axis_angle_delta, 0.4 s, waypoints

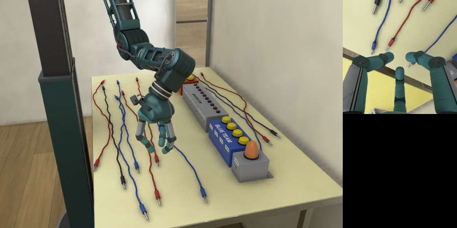R 174 -441 935, 4 -4 -100, 100 6 4, 27, tips 0 -22 153, 19 11 152, -19 11 152. Base. Camera 42 -1186 1417, 20 87 -45, 97 -22 -1

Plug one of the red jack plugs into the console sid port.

position: -1.4 -2.4 -0.3; rotation: 0.50 0.48 -0.72 4.7; gripper: 2.7; thumb: 0.0 0.0 0.0; index: 0.0 0.0 0.1; middle: 0.0 0.0 0.1
base: 0.0 0.0 0.0
